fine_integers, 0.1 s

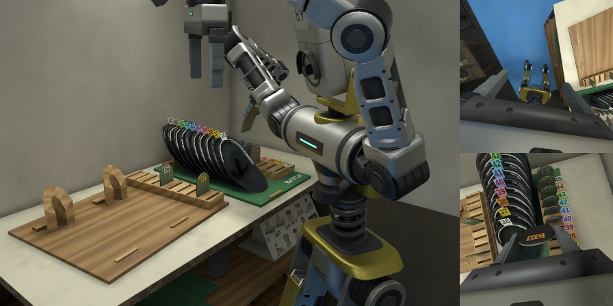R -29 -642 278, 28 -47 -84, -86 -51 0, 69. L 394 85 532, 0 0 -100, 0 -100 0, 110. Base. Camera 618 788 628, -34 -89 -31, -93 36 1
-2887,-64194,27808,24080,-13643,7169,6945,39441,8473,53181,31393,14,1,11000,0,0,0

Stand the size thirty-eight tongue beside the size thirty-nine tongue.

-6824,-63747,24386,23803,-13637,7518,5950,39498,8441,53165,31399,14,5,11000,5,2,4
